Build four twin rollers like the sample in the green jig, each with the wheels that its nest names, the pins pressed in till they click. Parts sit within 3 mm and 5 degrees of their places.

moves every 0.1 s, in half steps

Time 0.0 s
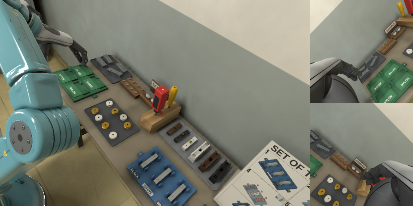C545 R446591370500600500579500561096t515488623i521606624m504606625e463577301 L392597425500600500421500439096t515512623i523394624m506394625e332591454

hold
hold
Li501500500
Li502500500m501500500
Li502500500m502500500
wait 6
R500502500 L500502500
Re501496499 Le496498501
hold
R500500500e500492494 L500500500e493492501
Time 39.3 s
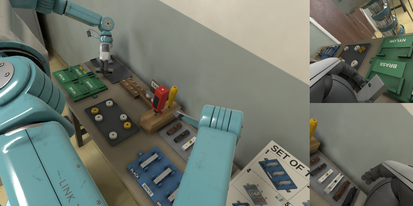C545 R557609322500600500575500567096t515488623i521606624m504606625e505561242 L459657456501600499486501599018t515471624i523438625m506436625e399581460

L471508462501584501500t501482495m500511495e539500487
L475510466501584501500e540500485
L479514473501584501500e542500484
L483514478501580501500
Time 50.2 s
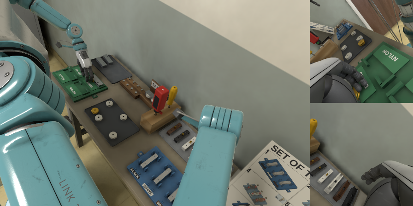C545 R557609322500600500574500567096t515488623i521606624m504606625e505561242 L437666449500600500434500575039t515480625i524426626m506426625e366577462

L497490497t500502500i500498500m500497500
L493476495
L500470476501494501500
L518472449501484501500
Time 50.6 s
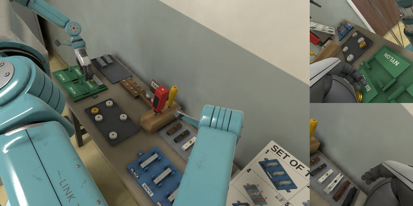C545 R557609322500600500574500567096t515488623i521606624m504606625e505561242 L437662447500600500432500574043t515482625i524424626m507423625e364575463

L532482428500474500500
L537492419500470500500
L539498412500470500500
L542500406497470500500e525544491
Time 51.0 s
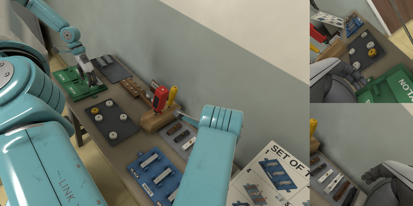C545 R557609322500600500575500567096t515488623i521606624m504606625e505561242 L444659430499600501419499559043t515482625i524424626m507423625e368574464

L542500403497468500500e513580475
L544502405500464500500e515596463
L548506401501458499500
L551514398501456499500
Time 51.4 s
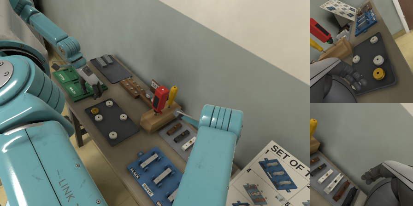C545 R557608322500600500574500567096t515488623i521606624m504606625e505560242 L454660409499600500407499537043t515482625i524424626m507423625e373593456

L541520420500460497500
L525522450500468497500
L510516478501482499500
hold
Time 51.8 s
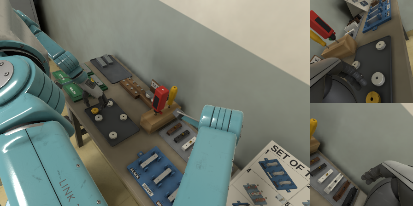C545 R557609322500600500574500567096t515488623i521606624m504606625e505560242 L460664397500600500401500514043t515482625i524424626m507423625e379607446

hold
L500502500500500500500
hold
L500512500t500493500i500506500m500504501
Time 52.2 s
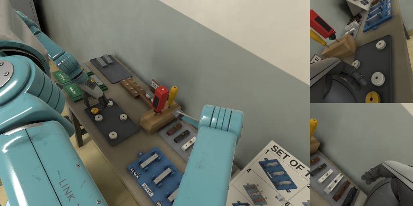C545 R557609322500600500574500567096t515488623i521606624m504606625e505560242 L460664397500600500401500514043t515482625i524424626m507423625e379607446

L499532501
L497538503i500507499m500505500
L499522501t500495500i500507500m500506500
Lt500495500i500506500m500506500
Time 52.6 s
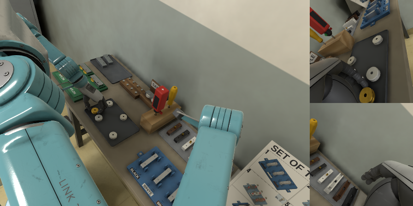C545 R557609322500600500574500567096t515488623i521606624m504606625e505560242 L460670398500600500401500514030t515476625i524432625m506429625e378609445

Lt500495500i500505500m500505500
Lt501499499i500500499m500506499
Lm500506499
Lt501493498i499505499m500501499
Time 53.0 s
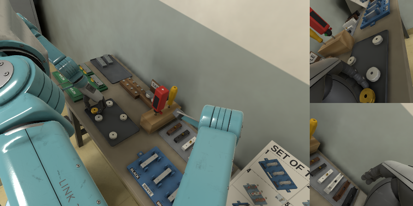C545 R557609322500600500575500567096t515488623i521606624m504606625e505560242 L460670398500600500401500514027t515476625i524433625m507435626e378609445

L500500500t501488498i499507499m500502499
L500490500t501485497i499507499m500503498
L499476501500502500500m500505498
L495460518500518500500i499508498
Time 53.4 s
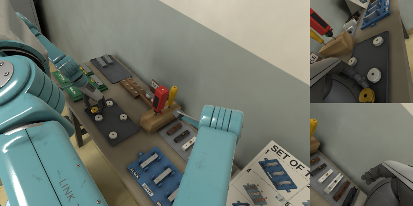C545 R557609322500600500574500567096t515488623i521606624m504606625e505560242 L460667398500600500401500515024t515473624i524434626m507434625e378608445

L491450538500538500500
L483462559500550500500
L478482571499556501500
L477492579499556501500
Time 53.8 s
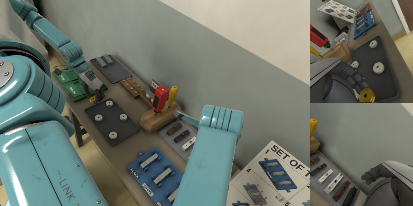C545 R557609322500600500574500567096t515488623i521606624m504606625e505560242 L456660408500600500411499546024t514473624i525434626m507434625e377592457

L478494589500550500500
L476496599500544500500
L476500599500536500500
L480512585497520500500
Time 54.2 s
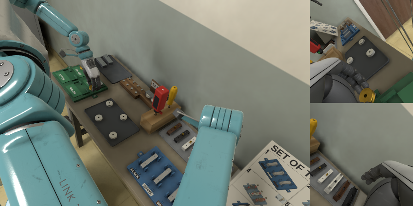C545 R557609322500600500574500567096t515488623i521606624m504606625e505560242 L451660428500600501431499572024t514473624i525434626m507434625e375579463

L487524563
L494528535500502500500
L501524513e510506499
hold
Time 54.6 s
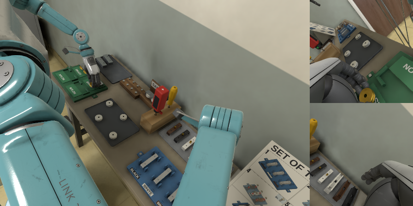C545 R557609322500600500575500567096t515488623i521606624m504606625e505561242 L449665436500600499433501574024t514473624i525434626m507434625e374581462

L501504501
hold
hold
L500502500t502489498m499504499
L501506499t501495499i499503499m500502499
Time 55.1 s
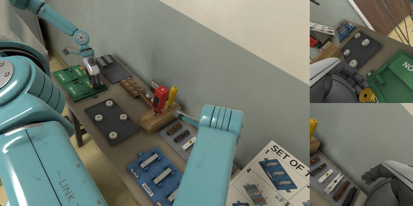C545 R557609322500600500574500567096t515488623i521606624m504606625e505561242 L449666437500600500433500574024t514474624i525434626m507434625e375581462

Lt500501500i500499500m501500500
Lm500499500
Lt500501500i500498500m500498500
L497498500t500502500i500498500m500497500
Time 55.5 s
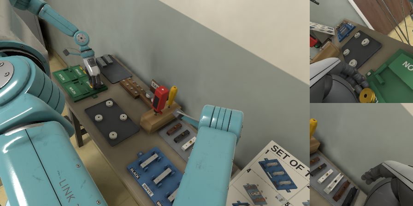C545 R557609322500600500575500567096t515488623i521606624m504606625e505561242 L450666436500600500433500574028t514476625i525432626m507432625e375582462

L485492486t500504500i500496500m500496500
L470488476t500506500i500493500m500494500
L459492481t501504500
L456498496i499497500m500498500
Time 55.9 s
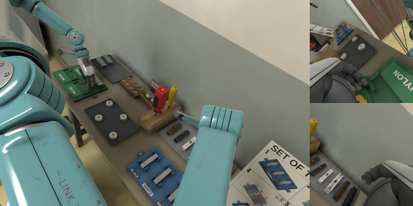C545 R557609322500600500574500567096t515488623i521606624m504606625e505561242 L443665433500600500433500574040t515481625i525426626m507426625e370580462

L464500511
L479500521
L500500524
L517502525
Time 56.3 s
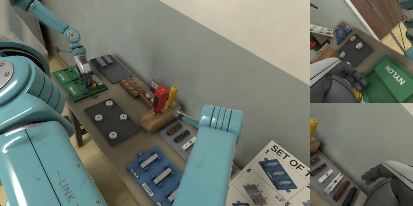C545 R557609322500600500574500567096t515488623i521606624m504606625e505561242 L440665437500600500433500574040t515481625i524425626m507426625e366579462

L526504523
L526508523
L516506515m499500500
hold
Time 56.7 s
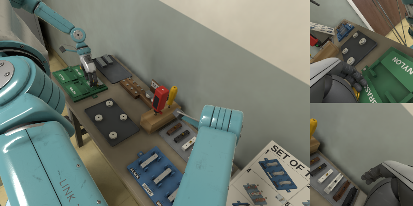C545 R557609322500600500575500567096t515488623i521606624m504606625e505561242 L444666441500600500433500574040t515481625i524425626m506426625e370581462

L501500501
hold
hold
L496486496t500501500i500499500m500498500
L495472497500496500500m500497500
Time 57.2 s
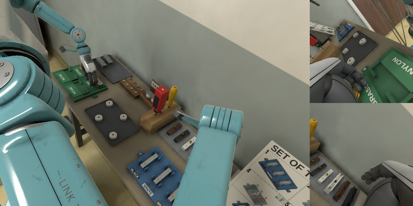C545 R557609322500600500574500567096t515488623i521606624m504606625e505561242 L444665441500600500433500574040t515481625i524425626m506426625e369580462

L500468521500482500500m500498500e484474506
L510472553500464500500
L518484589500446500500
L523494613500432500500
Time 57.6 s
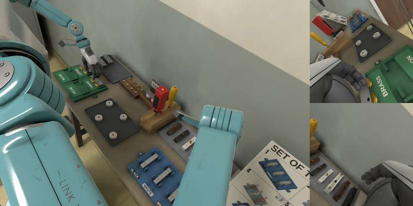C545 R557609322500600500574500567096t515488623i521606624m504606625e505561242 L446659451500600500417500556042t515482625i524425626m506424625e366576463

L525500627500424500500
L527500629500424500500
L528500628500424500500e528488507
L528500628503424500500
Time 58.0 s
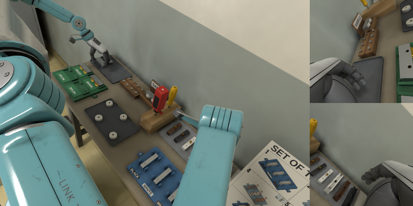C545 R557609322500600500575500567096t515488623i521606624m504606625e505561242 L451659478500600499400500504042t515482625i524425626m506424625e369574464

L526506619503424500500
L522512606503426500500
L518516578501436499500
L513514547501452499500
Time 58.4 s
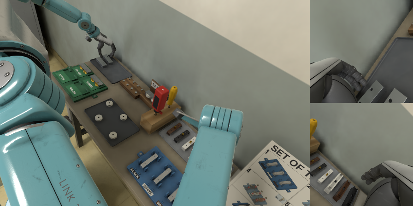C545 R557609322500600500575500567096t515488623i521606624m504606625e505561242 L456661499500600499411500454042t515482625i524425626m506424625e378575464

L504510523503474500500
hold
hold
L501502499
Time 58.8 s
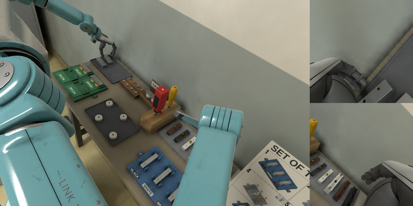C545 R557609322500600500574500567096t515488623i521606624m504606625e505561242 L456662502500600500417500444042t515482625i524425626m506424625e380576464

L501502499500500500500
L501514499t500494500i500507500m500505500
L501540499500504500500
L500544497500506500500t500494500i500507500m500505500
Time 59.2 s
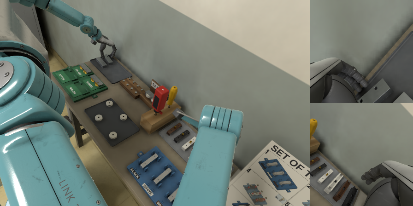C545 R557609322500600500574500567096t515488623i521606624m504606625e505561242 L457666502500600500416500445034t515478625i524430626m506427625e382578463

L501524499t500495500i500507500m500505500
L500506500t500495500i500507500m500505500
Lt500495500i500507499m500505500
Lt500498500i500502499m500505500
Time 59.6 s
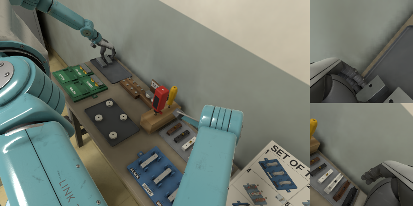C545 R557609322500600500574500567096t515488623i521606624m504606625e505561242 L457669502500600500416500446023t515473625i524437626m506433625e383580463

Lt500500499m500505500
Lm500505500
L500498500m500505500
L500490500m500501500
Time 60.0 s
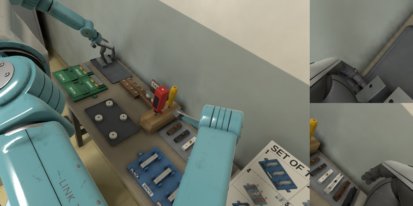C545 R557609322500600500574500567096t515488623i521606624m504606625e505561242 L457669502500600500416500446022t515474624i524437625m506438626e383580463

L501480499t501490498i499503499m500503498
L501468499t501483496i499507498m500506497
L499460499500504500500t502479494i499509497m500509495
L495466494499520501500
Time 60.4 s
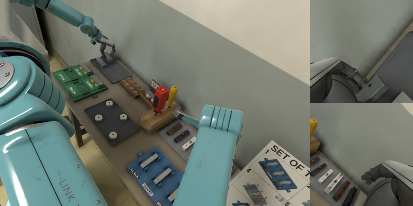C545 R557609322500600500574500567096t515488623i521606624m504606625e505561242 L457663501500600500415500447019t515471624i524438625m506437626e380577464

L489478488499538501500m499511495
L484484482500550500500
L479484476500554500500
L475484469500558500500e465526491
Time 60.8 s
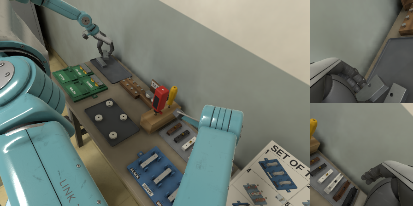C545 R557609322500600500574500567096t515488623i521606624m504606625e505561242 L454659498500600500403500477018t515471624i524439625m506437625e375576464

L467488460500570500500
L456494451500582500500
L452498446499588499500
L452500443497590500500
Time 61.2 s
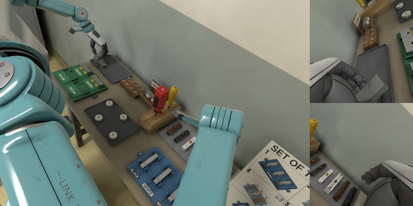C545 R557609322500600500574500567096t515488623i521606624m504606625e505561242 L445657488500600501405500532018t515471624i524439625m506437625e370580462

L452502443499590501500
L452502443499588501500e515498502
L449502443499588501500
L451500445501590501500
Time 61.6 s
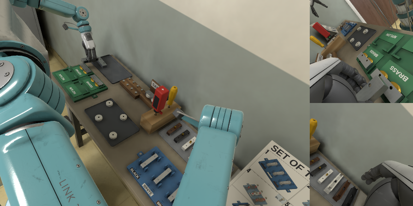C545 R557609322500600500574500567096t515488623i521606624m504606625e505561242 L435657476501600500443501582018t515471624i524439625m506437625e371581462

L451502445501590501500
L451502445500590503500
L449502443500590503500
L451504445500590503500e505492503
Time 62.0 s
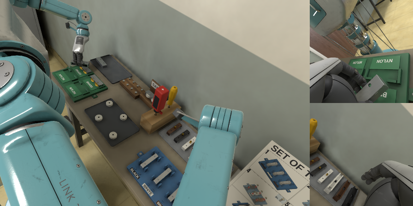C545 R557609322500600500575500567096t515488623i521606624m504606625e505561242 L425657464501600500505500600018t515471624i524439625m506437625e372581462

L453510451500588503500
L460516458501586501500
L469522466501574501500
L479522476501556501500
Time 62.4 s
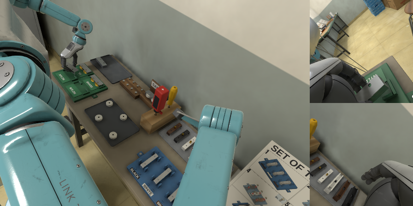C545 R557609322500600500574500567096t515488623i521606624m504606625e505561242 L417660455501600500561500579018t515471624i524439625m506437625e373581462

L487516485500532503500
L491510490
L496506496500502500500
L499502499
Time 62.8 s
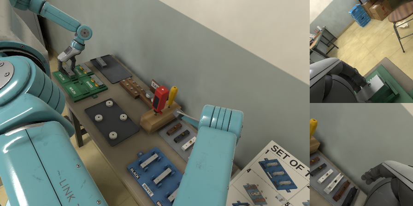C545 R557609322500600500574500567096t515488623i521606624m504606625e505561242 L415663453500600500572500569018t515471624i524439625m506437625e374582462

hold
hold
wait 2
L500510500500502494500
L501518501499504490500
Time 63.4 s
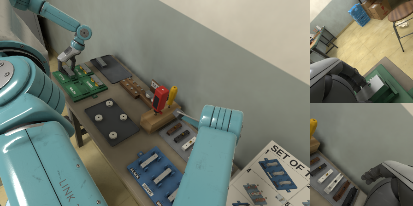C545 R557609322500600500575500567096t515488623i521606624m504606625e505561242 L415663453501600500573499569018t515471624i524439625m506437625e374582462

L503516503499504490500
L504508504
L503504503
L503506503
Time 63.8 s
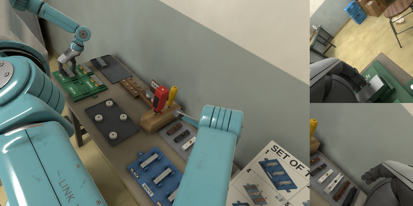C545 R557609322500600500574500567096t515488623i521606624m504606625e505561242 L415666453506600499574496567018t515471624i524438625m506437626e373583461

hold
hold
hold
Lt501491498i499504499m500506498
L501498501t500501500i500501500m500501500
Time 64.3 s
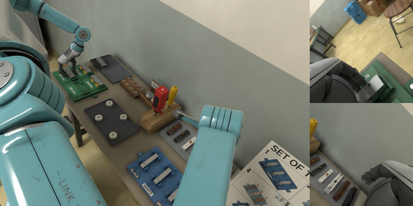C545 R557609322500600500574500567096t515488623i521606624m504606625e505561242 L415666453505600499574496567018t515471624i524438625m506437626e373583461

Li500499500m500499500
L500500500t500501500i500499500m500498500
L499500499t500502500i500498500m500497500
L496496496t500503500i500497500m500497500
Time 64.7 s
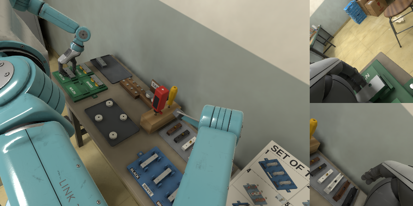C545 R557609322500600500575500567096t515488623i521606624m504606625e505561242 L415666453506600500574496567023t515473624i524436625m506435626e373583461

L497480497t500509500i500490500m500490500
L500464494500498500500t500509500i500489500m500490499
L520466474499484501500t500506500e503486506
L540478448497468503500m500497500
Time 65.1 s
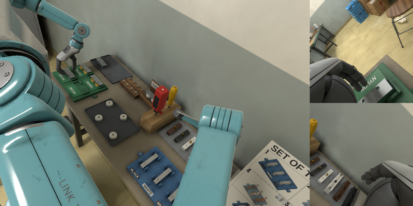C545 R557609322500600500574500567096t515488623i521606624m504606625e505561242 L416661451506600500570496571042t515482624i524425625m506425625e372581462

L564490421497450503500
L579498402497438503500
L587500393497432503500
L587500390497430503500e530526489
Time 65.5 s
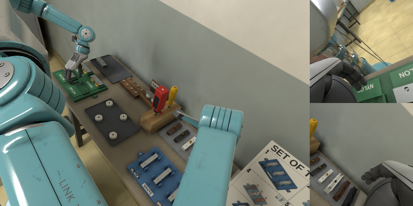C545 R557609322500600500575500567096t515488623i521606624m504606625e505561242 L432659432503600500536499593044t515483624i524424625m506424625e378585461

L587500390497428500500e532524488
L587500390497430500500
L588500392497430500500
L587500393499430501500
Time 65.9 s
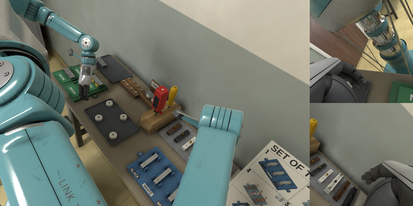C545 R557609322500600500575500567096t515488623i521606624m504606625e505561242 L450659409501600501485500599044t515483624i524424625m506424626e386591457

L581510398499430501500
L572518409500432500500
L553520434499442499500
L533520459500456497500
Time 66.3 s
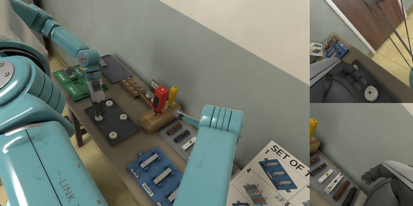C545 R557609322500600500575500567096t515488623i521606624m504606625e505561242 L465662390499600500441499581044t515483624i524424625m506424626e394600450

L515514484500474497500
L503506495
L500502500
hold
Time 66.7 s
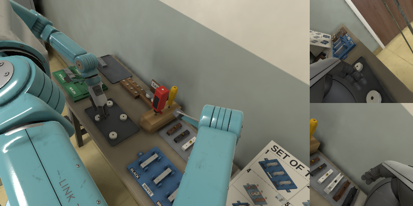C545 R557609322500600500574500567096t515488623i521606624m504606625e505561242 L467664388500600500433500574044t515483624i524424625m506424626e394604447

hold
L500522500500502500500t500495500i500505500m500505500
L499540499
L499532499t500495500i500505500m500505500
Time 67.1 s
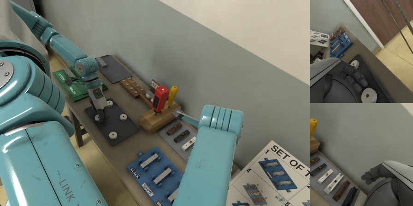C545 R557609322500600500575500567096t515488623i521606624m504606625e505561242 L466669388500600500433500574035t515479624i524428625m506428626e394605446

Lt500496500i500505500m500505500
Lt500497500i500504500m500505500
Lt500497500i500505500m500505500
Lt500497500i500505500m500505500
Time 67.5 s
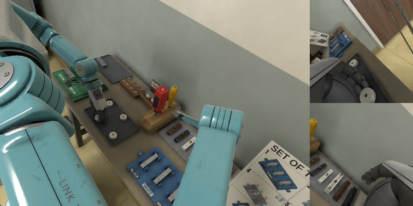C545 R557609322500600500575500567096t515488623i521606624m504606625e505561242 L466670388500600500433500574027t515476624i524433625m506434626e394605446

Lt500501500i499500500m500506500
Lt500499500i499501500m500501500
L500494500t501494499i499502500m500501499
L500482500t501490498i500504499m500502498
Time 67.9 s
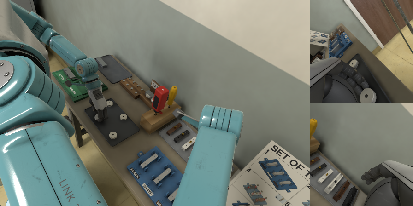C545 R557609322500600500574500567096t515488623i521606624m504606625e505561242 L466669388500600500433500574026t515476624i524434626m506435626e394605446

L492466509t501493499i500503499
L476452527t500493499i499504499
L452454551i499504499
L426474577t501492498m500503499
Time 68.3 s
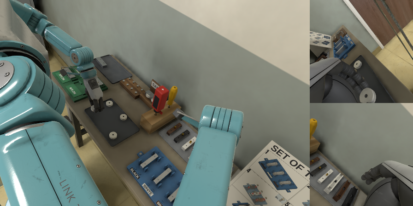C545 R557609322500600500574500567096t515488623i521606624m504606625e505561242 L459660396500600500433500574025t515475624i524434625m506435625e387600451

L410490594t501491498i500505499m500504499e397438544
L402498601t501490498
L402500601
L402502601
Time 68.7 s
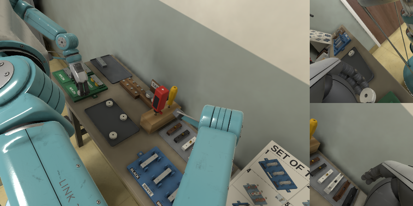C545 R557609322500600500574500567096t515488623i521606624m504606625e505561242 L439659417501600500433500574025t515474624i524434626m506435625e364587458

L404502599m500505498
L405502601
L405500601
L404500599
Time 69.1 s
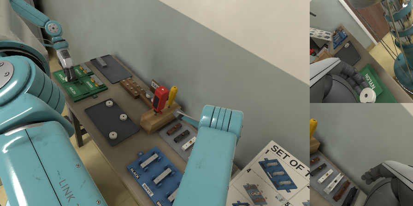C545 R557609322500600500574500567096t515488623i521606624m504606625e505561242 L418659438500600500433500574025t515474624i524434626m506435625e346574457

L414506590
L432516574
L459526550
L483530526
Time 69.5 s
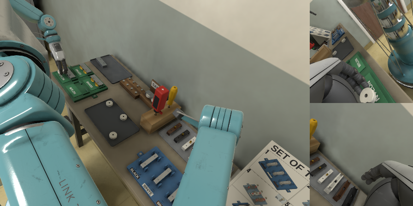C545 R557609322500600500575500567096t515488623i521606624m504606625e505561242 L406663452500600500433501574025t515475624i524434626m506435625e340570455

L498524507
hold
hold
hold
